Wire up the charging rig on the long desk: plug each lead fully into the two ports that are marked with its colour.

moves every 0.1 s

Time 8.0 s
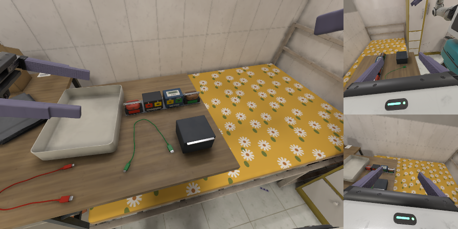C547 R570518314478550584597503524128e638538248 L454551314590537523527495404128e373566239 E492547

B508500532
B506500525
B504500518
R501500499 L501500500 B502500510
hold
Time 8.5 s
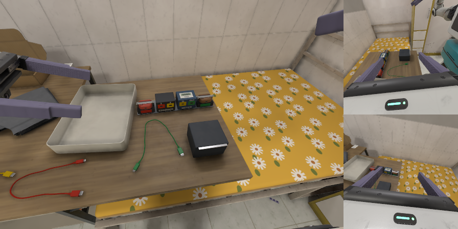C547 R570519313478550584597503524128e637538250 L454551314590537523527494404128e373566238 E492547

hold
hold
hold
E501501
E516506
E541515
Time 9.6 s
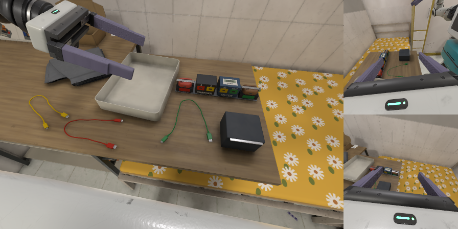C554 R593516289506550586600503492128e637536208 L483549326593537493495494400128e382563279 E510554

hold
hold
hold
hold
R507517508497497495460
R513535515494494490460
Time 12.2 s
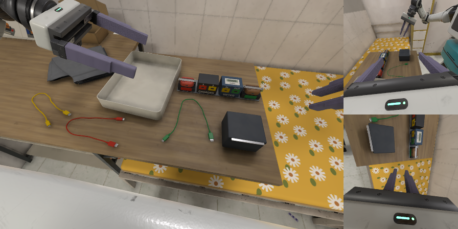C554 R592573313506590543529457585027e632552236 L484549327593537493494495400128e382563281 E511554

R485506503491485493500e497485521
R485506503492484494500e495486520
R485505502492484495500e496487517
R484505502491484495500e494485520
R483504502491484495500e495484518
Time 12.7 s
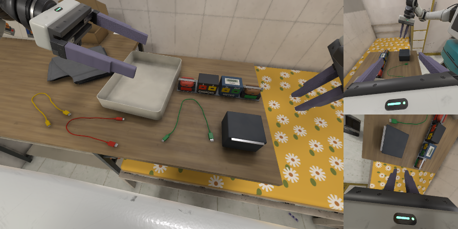C554 R584576314506595529497471596027e630544247 L484549326593537493494494400128e382563281 E511554

R483504502492484496500e493484518
R483504502492483497500e492483518
R483503502492483497500e491482518
R483503502492483497500e491482517
R482504501492483498500e489486518 Le498496497
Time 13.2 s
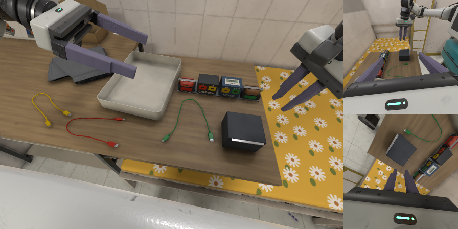C554 R574579315505599515465488593027e625535257 L484550327593537493494495400128e382564280 E511554

R482505501492484499500e488491518 Le498499499
R483504502492484499500e487489517
R483504502492483499500e486487517
R483504502492483500500e485487517
R483505502492483500500e485493517
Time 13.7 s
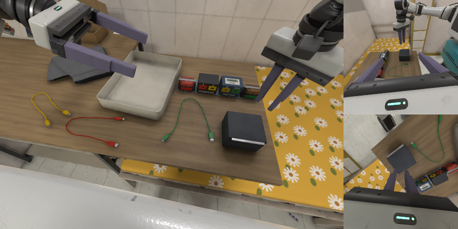C554 R565581316505600501437502578027e618528266 L484549326593537493494494400128e382563281 E511554

R483507501492483501500e484498517
R482507501492483501500e484496516
R483507502492483502500e484495515
R483507502492483502500e483498515
R483509501492483503500e482501515
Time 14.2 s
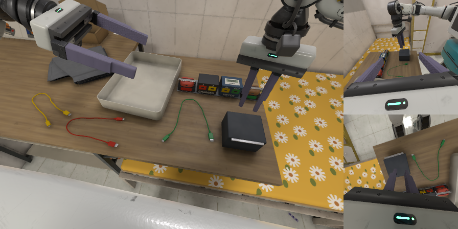C554 R555585317504599486415511552027e609526275 L484549327593537493494495400128e382563280 E511554

R482510501492483503500e482500514
R482511501492483504500e481500514
R482514500492484504500e481503513
R483517501493484504500e481510513
R482521500493484505500
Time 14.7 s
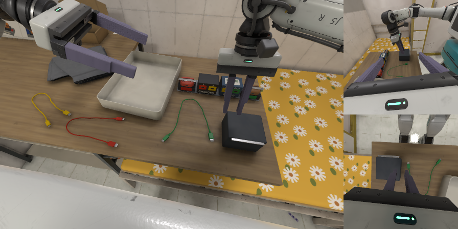C554 R545593317503596472403509521027e598528283 L484549326593537493494494400128e382563280 E511554

R483527499493485506500
R485530499494487505500
R488530499495489504500
R490528499496492503500
R492526499498494502500
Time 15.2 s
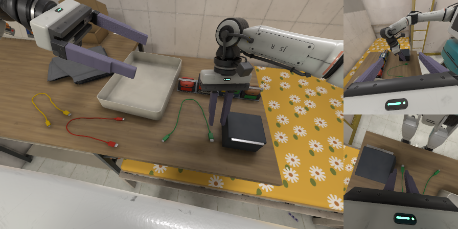C554 R538608317503593462400503499027e589539288 L484549326593537493494494400128e382563280 E511554

R493522499498495502500
R495518499498496502500
R497511499
hold
hold
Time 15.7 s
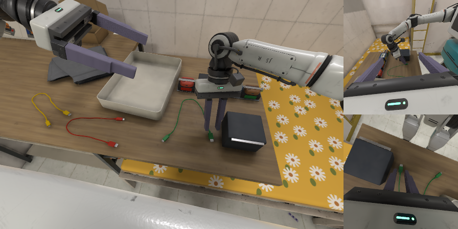C554 R536615316503592461400501494027e586543289 L484549326593537493494494400128e382563280 E511554

hold
hold
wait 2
R500507498
R501514495
R501515494
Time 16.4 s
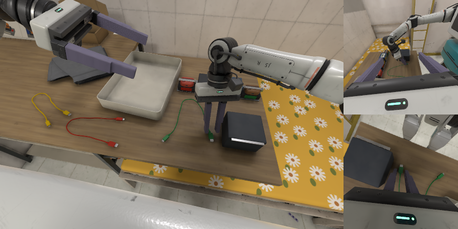C554 R537619315503592461400501494027e586545288 L484549326593537493494494400128e382563280 E511554

R500512495
R500509496
R500508496
hold
hold
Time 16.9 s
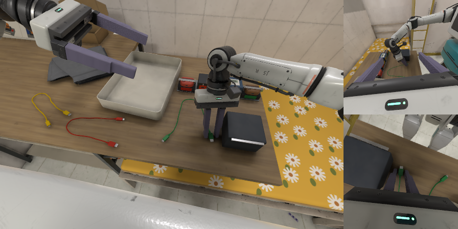C554 R537623313503592461400501494027e587547287 L484549326593537493494494400128e382563280 E511554

R500500500500500501472
hold
R500500500500500500500
hold
hold
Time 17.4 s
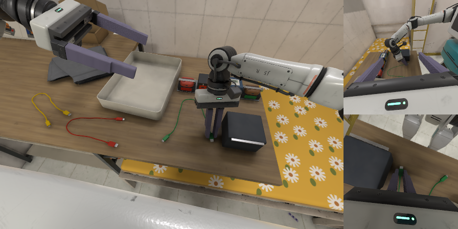C554 R537623313502592461400500494016e588547287 L484549326593537493494494400128e382563280 E511554

hold
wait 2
R501491501502505498500
R501481502503511495500
R502479503504515494500
R503482503504516494500
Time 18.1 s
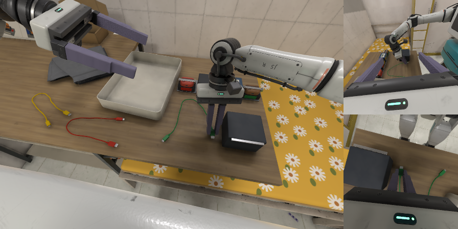C554 R537617314503593465401506509015e590543287 L484549326593537493494494400128e382563280 E511554

R503484503504517494500
R503484504504517494500
R503485504505517494500
R503485504505517494500
R503486504504518494500e505486498
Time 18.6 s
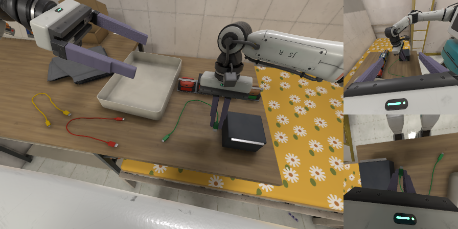C554 R539608316503596472410515541015e594537286 L484549326593537493494494400128e382563280 E511554

R504487504504518495500
R504489505505517496500
R504491506505517496500
R505492506505518496500
R505493505505518496500
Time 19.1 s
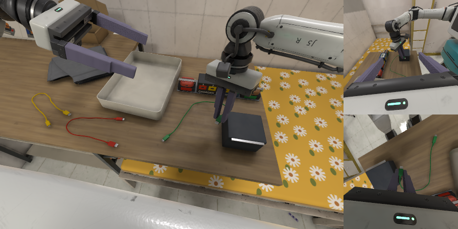C554 R541602319503598480431516570015e597532284 L484549326593537493494494400128e382563280 E511554

R505493505505518496500
R505494506505518496500
R506495507505518497500
R506496507505518498500
R506496507505518498500
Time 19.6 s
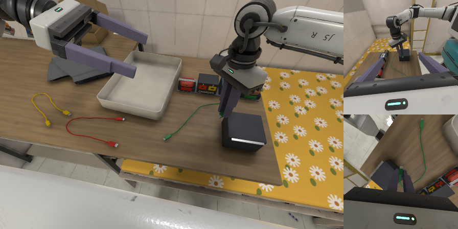C554 R544599322504599488460512591015e599529282 L484549326593537493494494400128e382563280 E511554

R506496507505518498500
R506497507505518498500
R506498506505518498500
R506498506505518499500
R507498507506518499500
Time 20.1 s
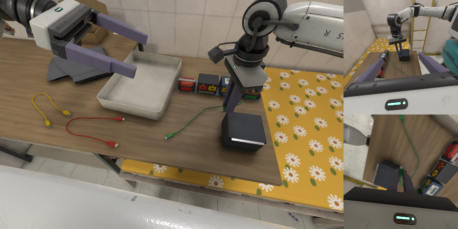C554 R547597326505600497494504600015e602527280 L484549326593537493494494400128e382563280 E511554

R507498508506518499500
R506498508505518500500
R507499507505518500500e506495495
R507499507505518501500
R506499507505518501500
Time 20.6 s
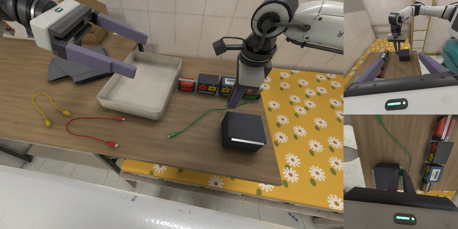C554 R551597330505600505528494596015e605525278 L484549326593537493494494400128e382563280 E511554

R507500508506518501500
R507500508506518501500
R507500507505518501500
R507500507505517502500
R507500508506517502500
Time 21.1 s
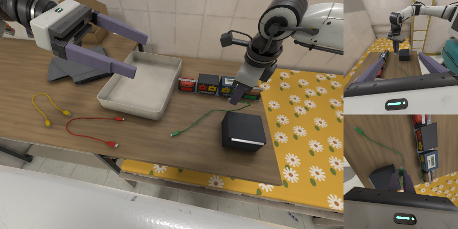C554 R555597334506599514559486579015e608526276 L484549326593537493494494400128e382563280 E511554

R507501507506518503500
R507501507505518503500
R507501508505518503500
R507501508505518503500
R507502507506517504500
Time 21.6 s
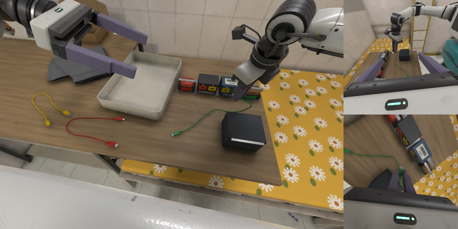C554 R559597338506597521583483553015e611527274 L484549326593537493494494400128e382563280 E511554

R507502508506517504500
R507502508505518504500
R506503509505518505500
R507504509506517505500e504500496
R508505508506517505500e504500496
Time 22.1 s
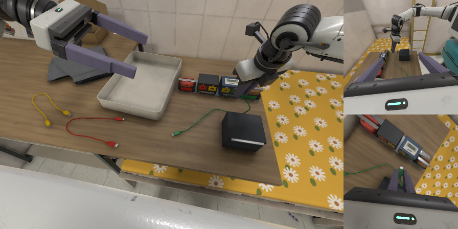C554 R562599343506595530597487521015e613528272 L484549326593537493494494400128e382563280 E511554

R507505508506517505500e505506496
R506508509506517506500e504509497 Le502502501
R506515510505516506500
R506521510505513505500
R504524509504509503500
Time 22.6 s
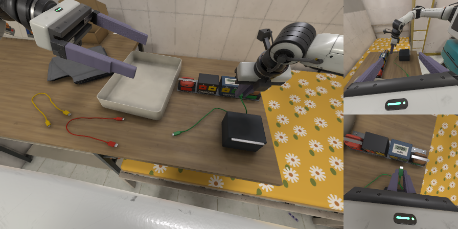C554 R566605348507593537599497490015e615533270 L484549326593537493494494400128e382563280 E511554

R502524509502506502500
R502519511501503502500
R502512512501502501500
R501505508
hold
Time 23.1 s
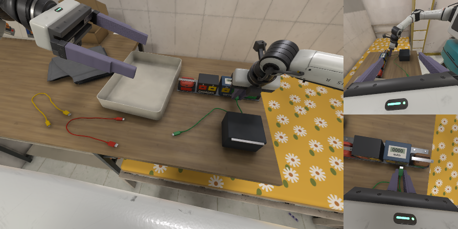C554 R567614353507592539599500483015e612538273 L484549326593537493494494400128e382563280 E511554

hold
hold
hold
R501500503
R501500506
R501500506
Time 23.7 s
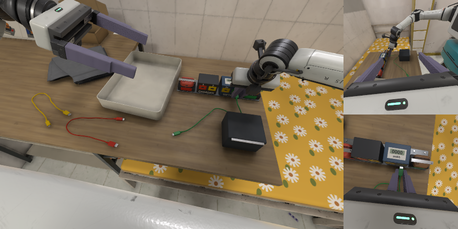C554 R567614355507592539599500483015e612538273 L484549326593537493494494400128e382563280 E511554

R501499505
R501499505
R500500505
R501500508
R502500510
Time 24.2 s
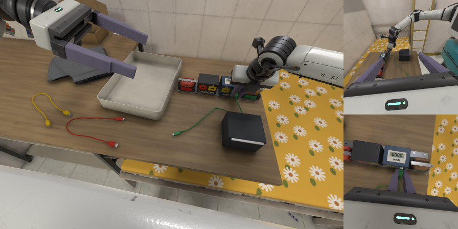C554 R568614357507592538599500483015e611538275 L484549327593537493494495400128e382563281 E511554

R502500513
R503500514
R503499512
hold
hold
hold
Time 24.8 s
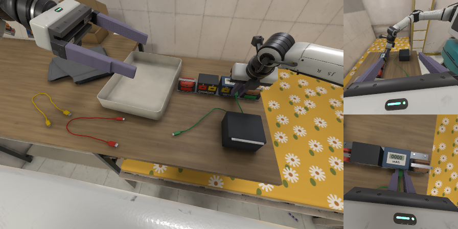C554 R568614359506593536599500483015e609539276 L484549327593537493494495400128e382563281 E511554

R501499506
R501499502
R500499500
R500499499
hold
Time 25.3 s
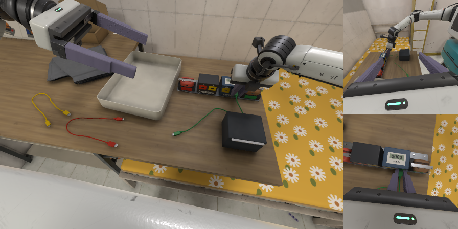C554 R568614358507592539599500483015e610539275 L484549326593537493494494400128e382563280 E511554

hold
R500499499500500500512
hold
hold
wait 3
R500500500
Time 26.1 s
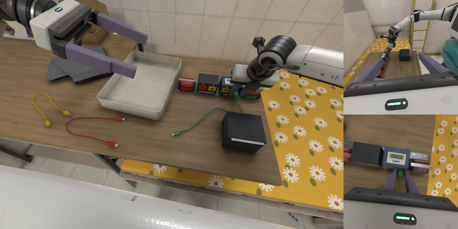C554 R568614358507592539599500483027e610539274 L484549326593537493494494400128e382563280 E511554

hold
hold
R497488494499498500500
R495478488498495500500e506485496
R492479486497490500500
R489488487495485500500
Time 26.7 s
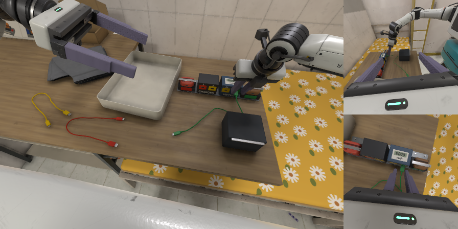C554 R565606353503593536600499494027e612534273 L484549327593537493494494400128e382563281 E511554

R487495489495482500500
R486498489495481500500
R485500489495481500500
R484500490495482501500
R484501489496482502500
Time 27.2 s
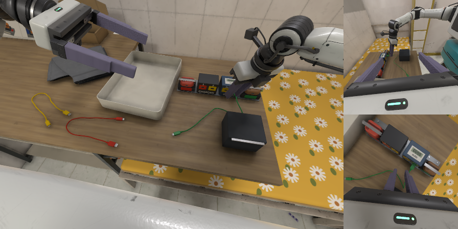C554 R557605347491596526596501529027e612534273 L484549326593537493494494400128e382563281 E511554

R484501489497481502500
R484501489497481502500
R484501489497481502500
R484501489498481503500
R484502489499482504500
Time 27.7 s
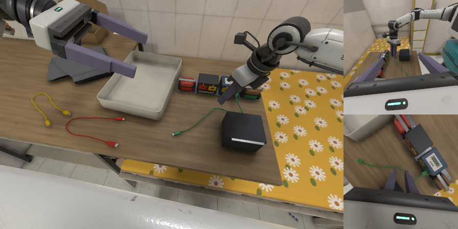C554 R548606341479596516579507561027e612536273 L484549326593537493494494400128e382563281 E511554

R484502490499482504500
R483501489499481504500
R483501489499481504500
R484502489500482504500
R483502489500482505500
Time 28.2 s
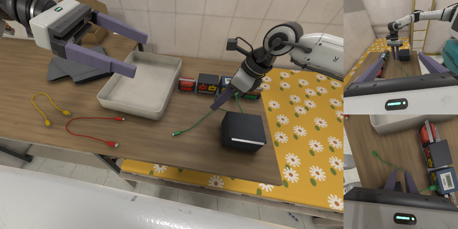C554 R539607335467594506552513585027e610539274 L484549326593537493494494400128e382563281 E511554

R483502489501481505500
R483502489501482506500
R483502488501482506500
R483502489502482506500
R482503489502483507500
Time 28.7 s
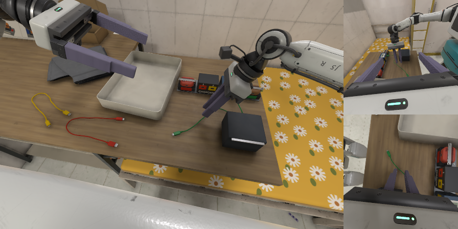C554 R530608329457590495518514597027e608544276 L484549326593537493494494400128e382563281 E511554

R482503489502483508500
R482503488503483508500
R482503488504483508500e495506503
R481505487504483508500e494508503
R478507487504484508500
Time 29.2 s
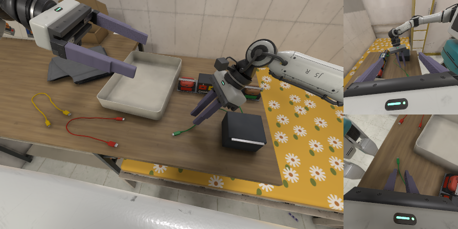C554 R519610322447583484484508598027e606549277 L484549326593537493494494400128e382563281 E511554

R476510486504484508500
R478511488503487507500
R481510490502491506500
R489506494
R497502498501499501500
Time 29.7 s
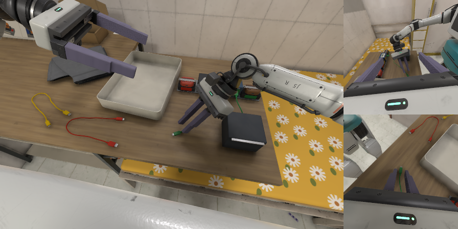C554 R510615317442579478466501594027e601556278 L484549326593537493494494400128e382563280 E511554

hold
R500500500
hold
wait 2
R496507499
R492513498501500500500
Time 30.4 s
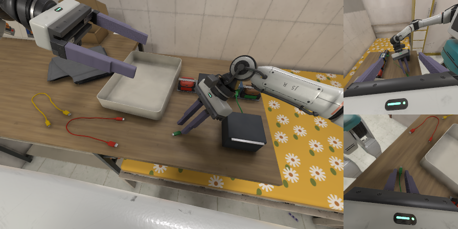C554 R509617317442579479467501594027e601556278 L484549326593537493494494400128e382563281 E511554

R492513497
R493510497
R494509497
R495507498
R497504500
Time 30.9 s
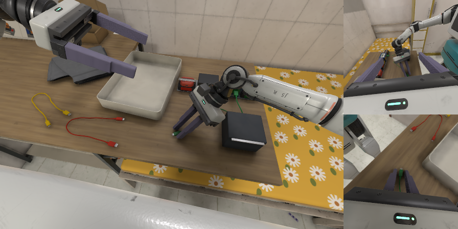C554 R505622315442579479466500594027e599559278 L484549326593537493494494400128e382563280 E511554

hold
hold
R500500500500500500472
hold
hold
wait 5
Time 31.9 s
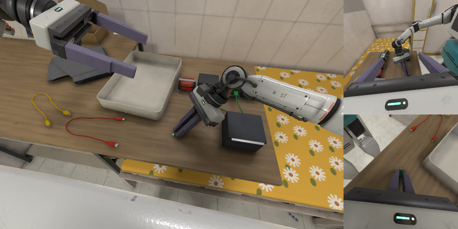C554 R505622315442579479466500594012e599560278 L484549326593537493494494400128e382563281 E511554

R501489500500503498500
R503478499499507497500
R506471498499511495500
R509468497498514493500
R513468498498516493500
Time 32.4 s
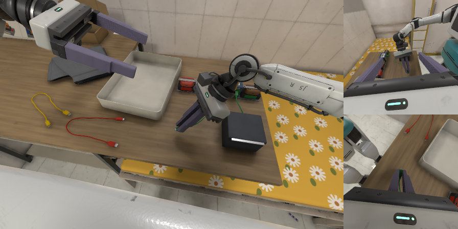C554 R508610315446583487482503598011e604551278 L484549326593537493494494400128e382563280 E511554

R517471498498517493500
R522477498498517493500
R526482498498517493500
R530487499499517494500
R533491500499518495500
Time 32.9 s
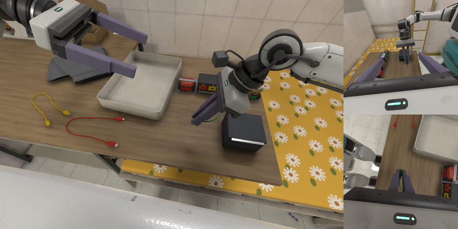C554 R521598314455589502515506599011e614540271 L484549326593537493494494400128e382563280 E511554

R536494501499518495500e519487480
R538496501500518495500e519488478
R539498501501518496500e520490475
R540500501501518496500e518494475
R540500502501518496500
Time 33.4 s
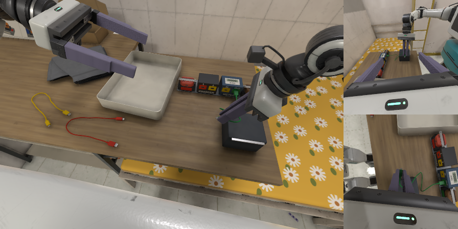C554 R542596315465592516549503587011e625535258 L484549326593537493494494400128e382563281 E511554

R538501504501519497500
R535502506502519498500
R533502508502518498500
R531503509503518498500
R529503511503519498500
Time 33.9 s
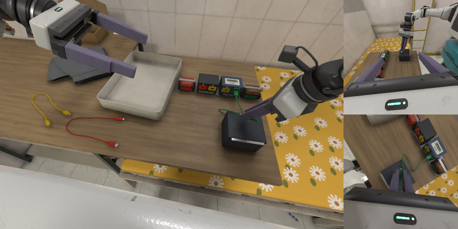C554 R561597318477593530576497565012e631535246 L484549326593537493494494400128e382563280 E511554

R526504513504519499500
R524505515504518500500
R521505517505518500500
R519505518505518500500
R516506520505518501500
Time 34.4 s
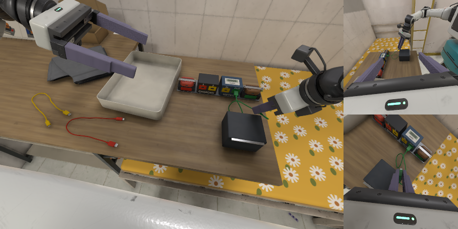C554 R573600327491590543594493534012e632536244 L484549326593537493494494400128e382563281 E511554

R514507522506518502500
R513508523507517502500e497505507
R512509524507517502500e496503510
R512510524507517502500e495507511
R512512524508517503500e494510511
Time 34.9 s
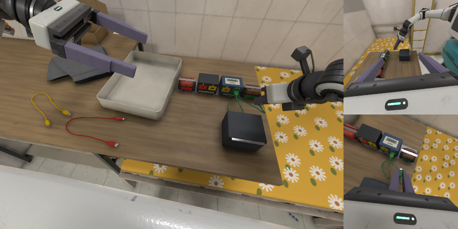C554 R581604340503584555600495501012e630539248 L484549326593537493494494400128e382563281 E511554

R510517523507514503500e494513510
R507520521506510502500
R505516519504507501500
R503509515
R501503509
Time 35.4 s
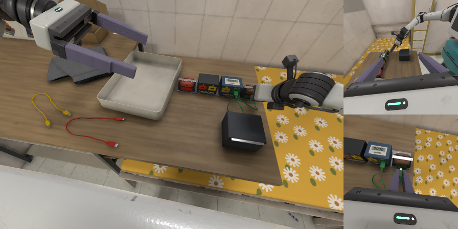C554 R584613351511579560599500483012e626546254 L484549326593537493494494400128e382563280 E511554

hold
hold
hold
hold
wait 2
R501501504
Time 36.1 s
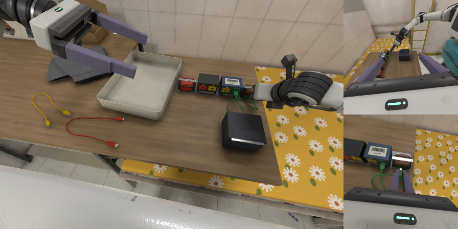C554 R584613351511579560599500483012e626546255 L484549327593537493494494400128e382563280 E511554

R502501507
R502500507
R501500505
R501500504
R501500505
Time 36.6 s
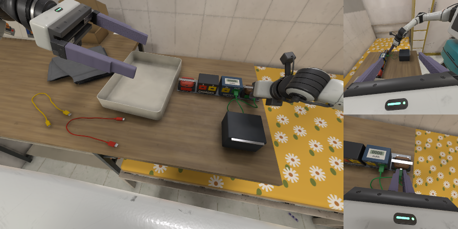C554 R585613354511579560599500483012e625546256 L484549327593537493494495400128e382563281 E511554

R501500507
R502500509
R502500510
R502500511
R502500510502500500500
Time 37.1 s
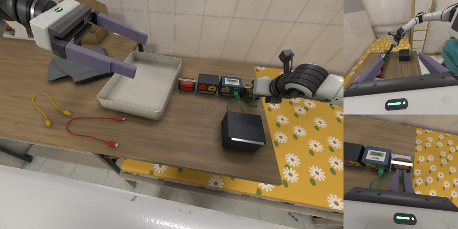C554 R585613356510580559599499483012e624546259 L484549327593537493494495400128e382563281 E511554

hold
hold
R502500505
R501500501
R500500500
R500500499
